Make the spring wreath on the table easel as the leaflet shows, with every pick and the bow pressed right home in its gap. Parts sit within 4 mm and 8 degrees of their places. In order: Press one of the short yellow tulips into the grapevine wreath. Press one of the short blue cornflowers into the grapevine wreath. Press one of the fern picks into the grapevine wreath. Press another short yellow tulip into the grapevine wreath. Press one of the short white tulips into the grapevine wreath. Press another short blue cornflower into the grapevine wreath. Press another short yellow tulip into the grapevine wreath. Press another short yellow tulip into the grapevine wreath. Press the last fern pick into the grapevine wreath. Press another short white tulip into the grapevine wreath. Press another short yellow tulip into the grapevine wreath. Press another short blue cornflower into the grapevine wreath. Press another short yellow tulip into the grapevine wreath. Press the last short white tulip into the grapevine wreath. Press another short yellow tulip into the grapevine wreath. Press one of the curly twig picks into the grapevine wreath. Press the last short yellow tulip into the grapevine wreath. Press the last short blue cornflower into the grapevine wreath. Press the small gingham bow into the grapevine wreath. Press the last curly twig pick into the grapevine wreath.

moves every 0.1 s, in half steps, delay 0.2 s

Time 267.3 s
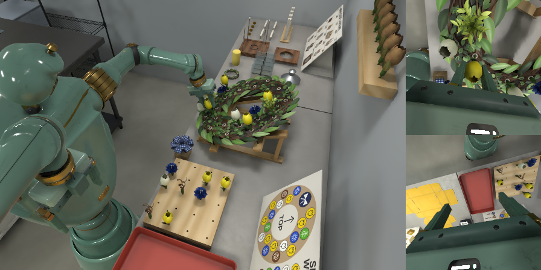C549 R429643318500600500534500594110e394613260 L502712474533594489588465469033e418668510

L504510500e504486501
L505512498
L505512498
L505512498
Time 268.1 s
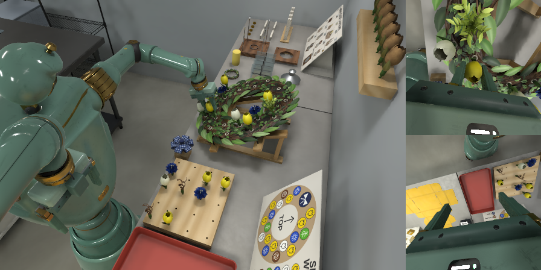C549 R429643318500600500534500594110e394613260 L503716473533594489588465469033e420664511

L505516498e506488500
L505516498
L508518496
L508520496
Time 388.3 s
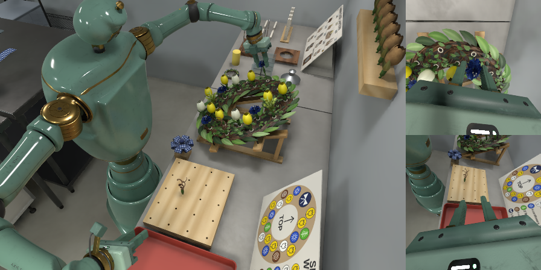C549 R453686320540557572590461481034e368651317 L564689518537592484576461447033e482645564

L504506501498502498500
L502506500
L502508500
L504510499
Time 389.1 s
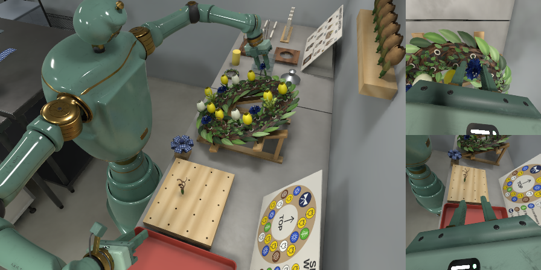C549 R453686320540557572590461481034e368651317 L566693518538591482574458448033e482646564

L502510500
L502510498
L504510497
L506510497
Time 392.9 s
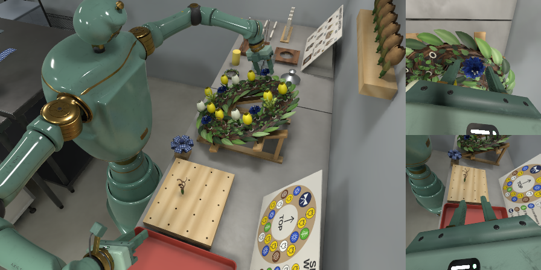C549 R453686320540557572590461481034e368651317 L567697517538591482575459448059e484648563

L449434498
L435448478500498502500
L425466460501498504500
L426488443501498506500
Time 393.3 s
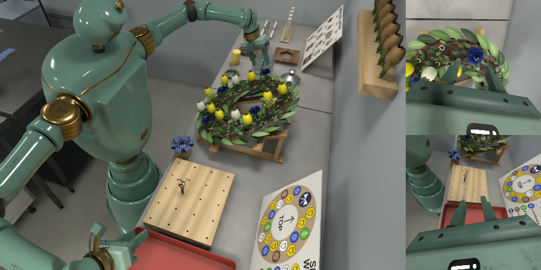C549 R453686320540557572590461481034e368651317 L560685518538591482574458448059e479645567

Re500502500 L428504435502496508497e503488495
L430516434502496510500
L430520434502494512500
L428520435503494514497
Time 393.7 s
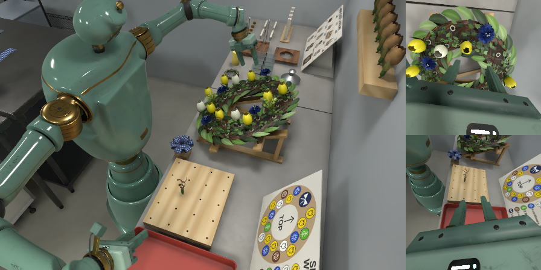C549 R453686320540557572590461481034e368651317 L545681508536592484577461449057e476644569

L428518435505494513500
L429516437505494513497
L427516437503494514500
L427518439503492514497e533474461
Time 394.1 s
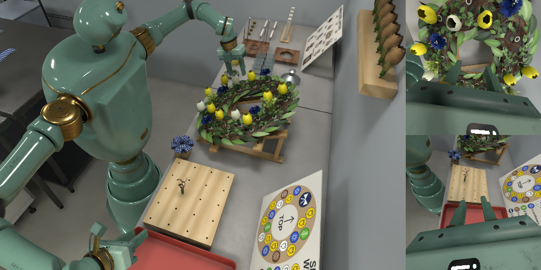C549 R453686320540557572590461481034e368651317 L530685494530595488582468452053e481642565

L425518437503492514500
L424518435505492515497
L426516435505492515500
L430516434503494516497
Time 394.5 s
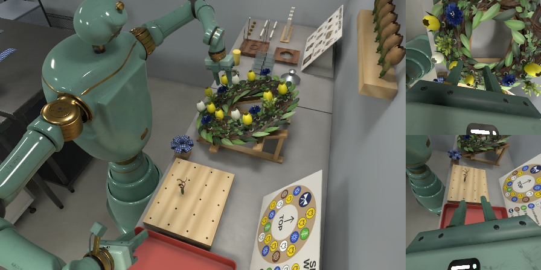C549 R453686320540557572590461481034e368651317 L515689481522597491587477456047e488637557

L430516434503494514500
L428518435503494514497
L426518435502492512500
L428518435502494512497
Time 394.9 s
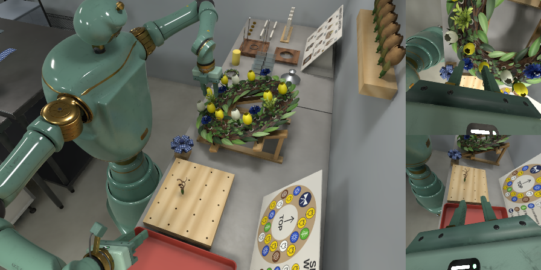C549 R453686320540557572590461481034e368651317 L501692468512599496591487460041e496631542

L432520436502496510500
L432522436500496510497
L435526437500496508500
L438536445499496506500
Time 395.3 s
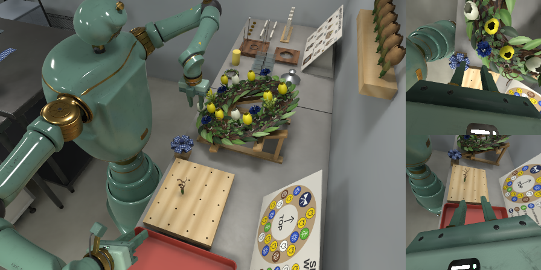C549 R453686320540557572590461481034e368651317 L486696454505600499593495464035e502627523

L448550453499498504500
L463560468
L482564481498500502500
L495560493498500502503
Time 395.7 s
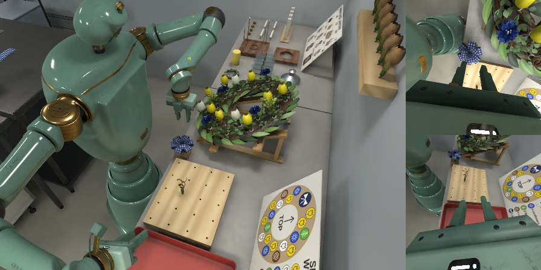C549 R453686320540557572590461481034e368651317 L473704443500600500594500467032e505629505

L497554496
L500546498498500498497
L500542498
L500538500500500500500
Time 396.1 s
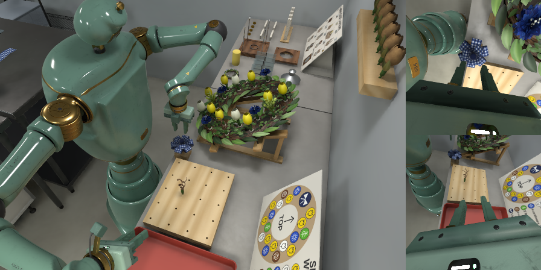C549 R453686320540557572590461481034e368651317 L471716440499600500594501467035e507638499

L500534500
L500526500
L498516500
L498506500500500500503
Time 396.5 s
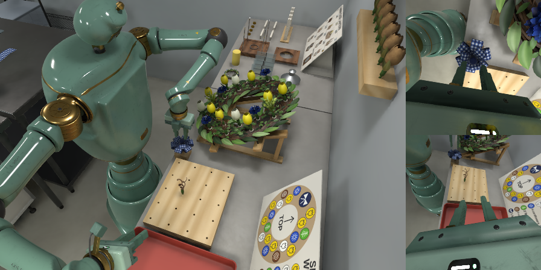C549 R453686320540557572590461481034e368651317 L471725440499600500594501467031e507644497

hold
L500500500500500500497
hold
hold
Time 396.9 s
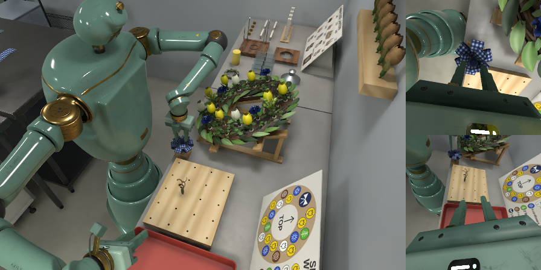C549 R453686320540557572590461481034e368651317 L471727440499600500594501467034e507646497

hold
L498500502500500500496
L499502504
L499506504
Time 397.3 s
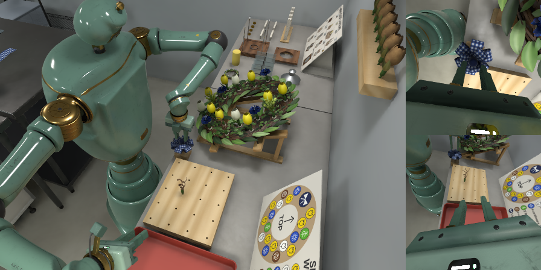C549 R453686320540557572590461481034e368651317 L471727440499600500594501467027e507646497

L500508502
L500510502
L500512502
L500512500
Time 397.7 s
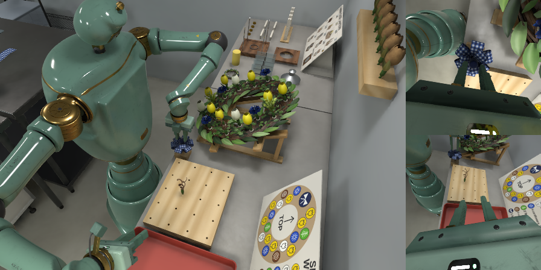C549 R453686320540557572590461481034e368651317 L471728440499600500594501467027e507647497

L500510498
L498508498
L498506500
L500506500
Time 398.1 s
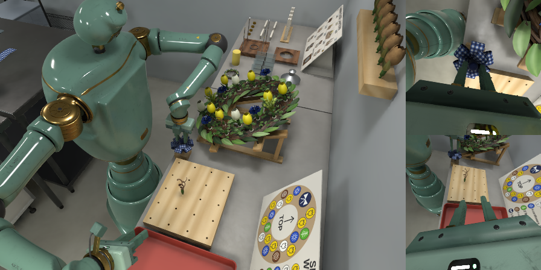C549 R453686320540557572590461481034e368651317 L471731440499600500594501467027e508649497

L500500500
hold
hold
L500498502
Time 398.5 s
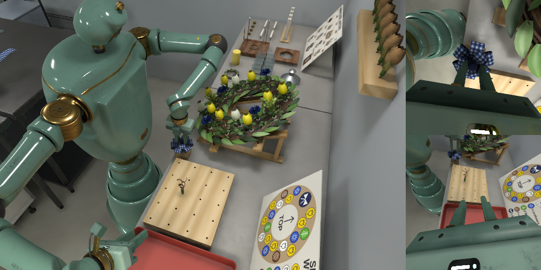C549 R453686320540557572590461481034e368651317 L471732440499600500594501467027e508650497

hold
hold
L498500500500500500496
hold
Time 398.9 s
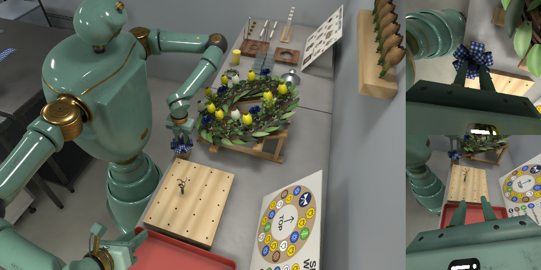C549 R453686320540557572590461481034e368651317 L471731440499600500594501467027e508649497

hold
hold
L500502500
hold
L500502500
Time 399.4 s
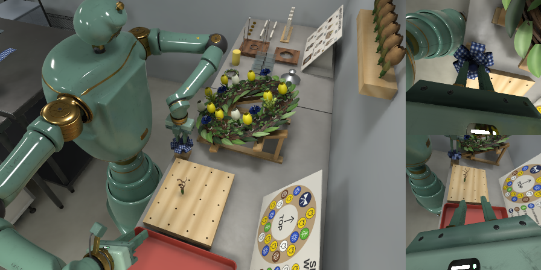C549 R453686320540557572590461481034e368651317 L471731440499600500594501467023e508649497

L500502500500500498495
hold
L500502502500500500495
hold
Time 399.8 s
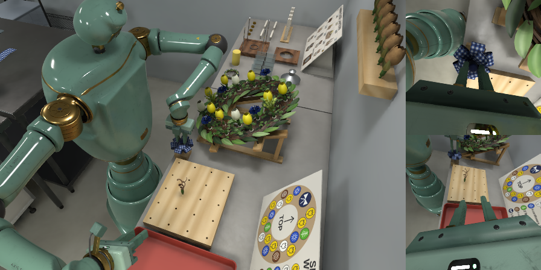C549 R453686320540557572590461481034e368651317 L471732440499600500594500467020e507650497

L502502500498500500495
L502502500498500498504
hold
L500502500500500498500
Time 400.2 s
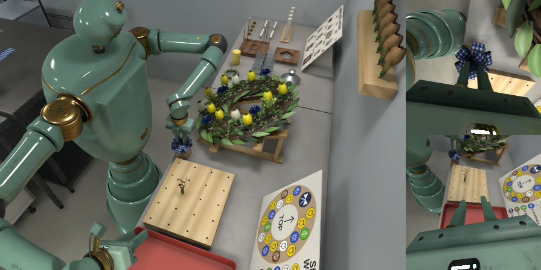C549 R453686320540557572590461481034e368651317 L471732441499600500594501467018e508650497

hold
hold
L502494500
L502486500
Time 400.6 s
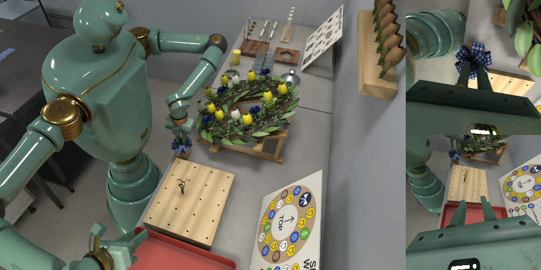C549 R453686320540557572590461481034e368651317 L470732440500600500594500467018e508650497

L500474500
L500464500
L500460500
L500458500
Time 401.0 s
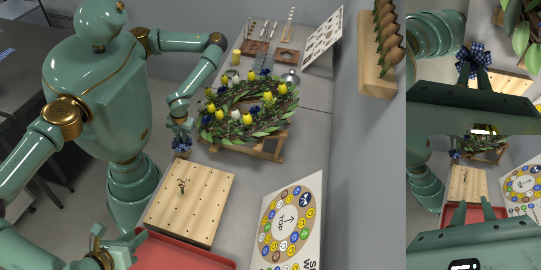C549 R453686320540557572590461481034e368651317 L471729440499600500594500467018e508648497

L500446502
L500432502
L500422502
L498414502
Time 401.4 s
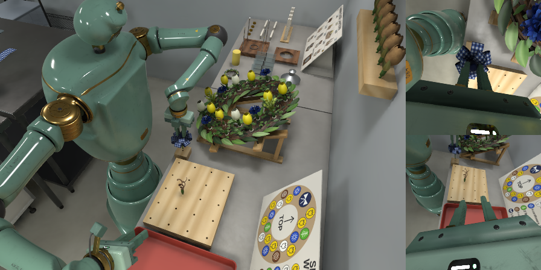C549 R453686320540557572590461481034e368651317 L471720440500600499594500467017e507640498

L496410503
L498408502
L505408505500500498500
L512412510499500496500
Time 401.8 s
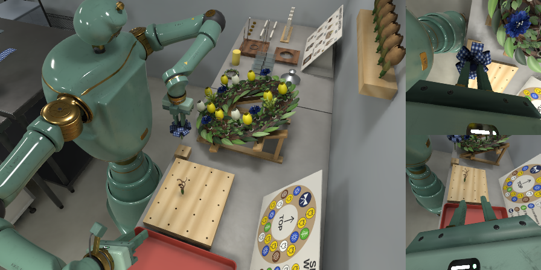C549 R453686320540557572590461481034e368651317 L471702441500600499594500467017e504627502

L524418520499500496500
L534426526499500496500
L547438534499500494500
L557448540498500492500
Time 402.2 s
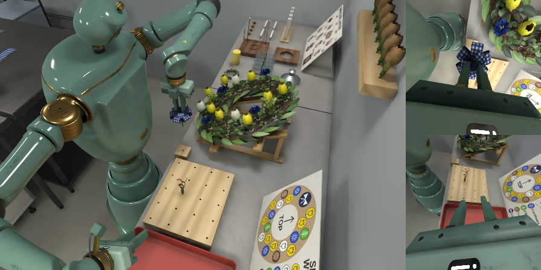C549 R453686320540557572590461481034e368651317 L473684443502600498594497467017e499615510

L564462547498500490500
L569472550498498490500
L571478551498498488500
L571478551498500488500
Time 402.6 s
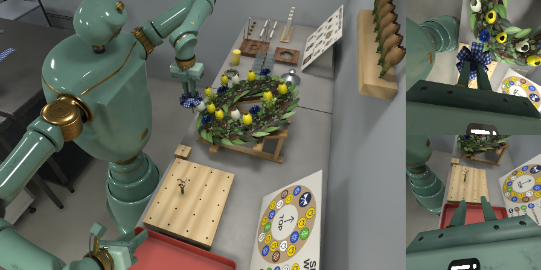C549 R453686320540557572590461481034e368651317 L484673451507600496594492467017e496612523

L571478549498500488500
L571478549498500488500
L569478550498500488500
L569478550495500487500
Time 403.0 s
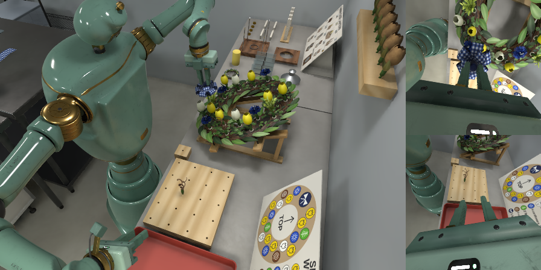C549 R453686320540557572590461481034e368651317 L499668461514599494593485467017e493616537

L568478548495498487500
L568478548498498488500
L570480545498500488500
L572482545498500488500
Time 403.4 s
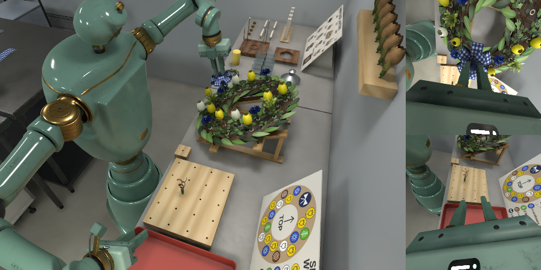C549 R453686320540557572590461481034e368651317 L513663471522597491592476468017e490621547

L572482547496500489500
L568480546496500491500
L568480546498498490500
L570480545498498490500
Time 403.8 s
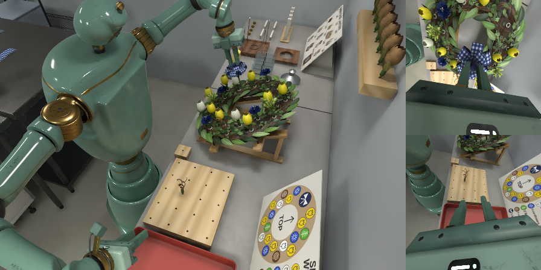C549 R453686320540557572590461481034e368651317 L528660480529595488590469468017e488626553

L574482547498500492500
L574484547498500492500
L577496542
L576514536499498494500
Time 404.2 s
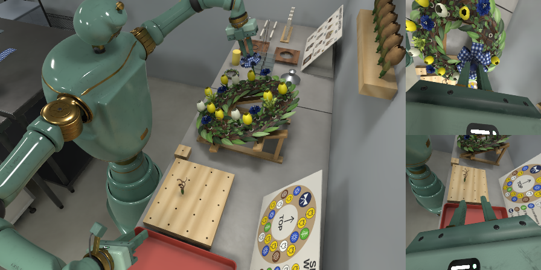C549 R453686320540557572590461481034e368651317 L542656490534593487588463469017e487629555

L569536521
L560550513499500496500
L545556501
L532554496
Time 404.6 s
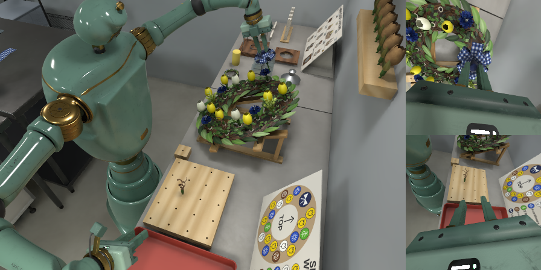C549 R453686320540557572590461481034e368651317 L558658497537592486587461470017e490633553

L523548493
L517542493
L515536493
L513530493
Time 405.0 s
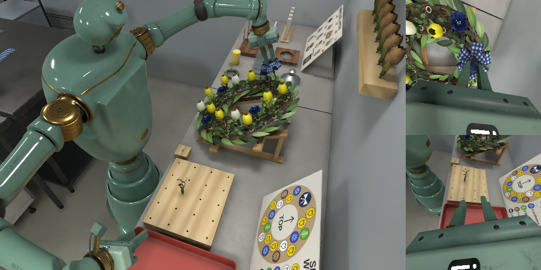C549 R453686320540557572590461481034e368651317 L566669498538592486587460470017e492638551

L509522496
L504514497
L502506498
hold
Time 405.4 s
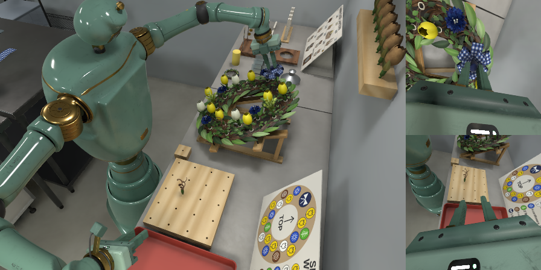C549 R453686320540557572590461481034e368651317 L568676496538592486586460470016e494640550

L498500500
hold
hold
hold
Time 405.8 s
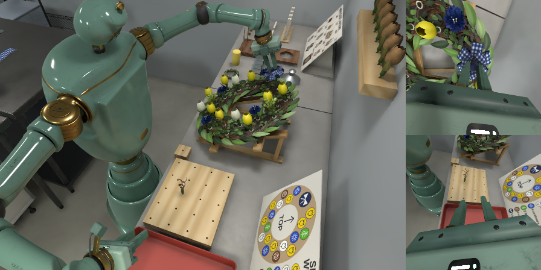C549 R453686320540557572590461481034e368651317 L569677496538591486586460470016e494641550

L502500500500500502500
L504502497501500504500
L506502497503500506500
L506502499503500506506
L506504499503500504500
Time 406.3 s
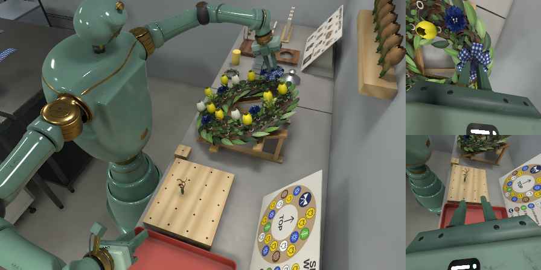C549 R453686320540557572590461481034e368651317 L569677496537592486587461470016e494641549

L504506499
L504508499
L504508499
L504510499
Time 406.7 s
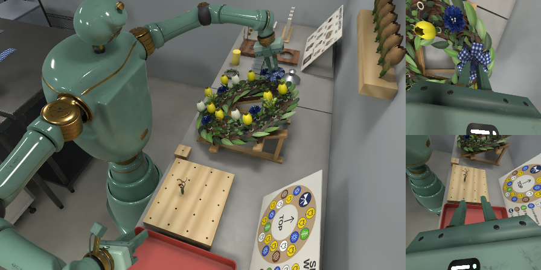C549 R453686320540557572590461481034e368651317 L570678495534593488588464469016e496640547

L504510497
L504510497
L504510499
L504510499
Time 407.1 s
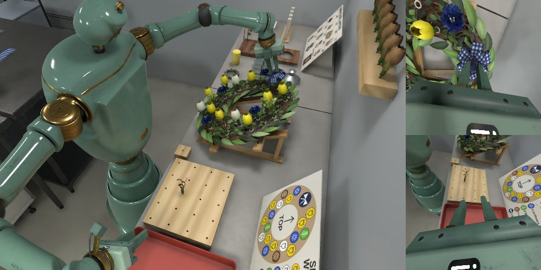C549 R453686320540557572590461481034e368651317 L571680495534593488588464469016e496641546

L504508499
L504510499
L506512499
L504510499
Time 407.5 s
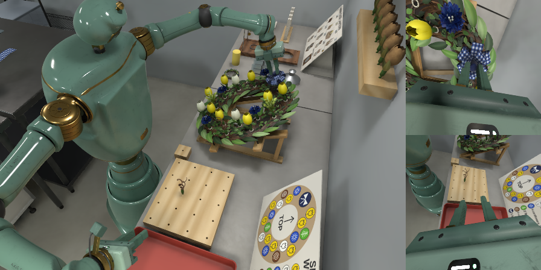C549 R452686320540557572590461481034e368651317 L572682495534593488588464469016e497642546

hold
L500498500
hold
hold
